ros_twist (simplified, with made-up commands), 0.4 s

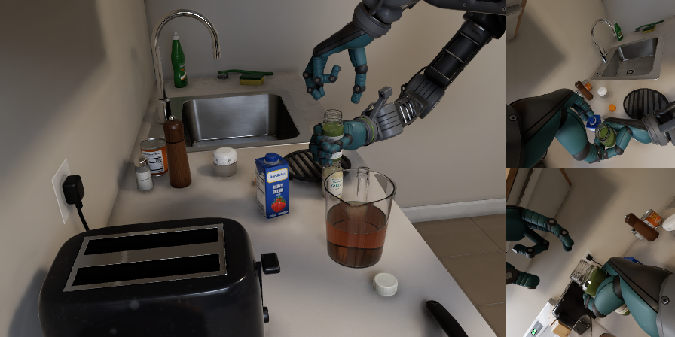R 637 210 174, 33 94 0, 94 -33 0, 0, tips 16 41 122, 21 49 123, 5 46 122, -11 45 120. L 615 173 270, 0 0 -100, -78 62 0, 57, tips 14 -11 124, 23 -83 126, 7 -83 126, -10 -40 66. Camera 841 946 525, -7 -89 -45, -99 10 -5

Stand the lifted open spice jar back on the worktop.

right_twist: {linear: {x: 0.000, y: 0.000, z: 0.000}, angular: {x: 0.00, y: 0.00, z: 0.00}}
right_gripper: {position: 0.000}
right_thumb: {thumb_x: 0.000, thumb_y: 0.000, thumb_z: 0.000}
right_index: {index_x: 0.000, index_y: 0.000, index_z: 0.000}
right_middle: {middle_x: 0.000, middle_y: 0.000, middle_z: 0.000}
right_ring: {ring_x: 0.000, ring_y: 0.000, ring_z: 0.000}
left_twist: {linear: {x: 0.002, y: -0.011, z: -0.090}, angular: {x: 0.01, y: 0.01, z: -0.02}}
left_gripper: {position: 0.057}
left_thumb: {thumb_x: 0.000, thumb_y: 0.000, thumb_z: 0.000}
left_index: {index_x: 0.000, index_y: 0.000, index_z: 0.000}
left_middle: {middle_x: 0.000, middle_y: 0.000, middle_z: 0.000}
left_ring: {ring_x: 0.000, ring_y: 0.000, ring_z: 0.000}
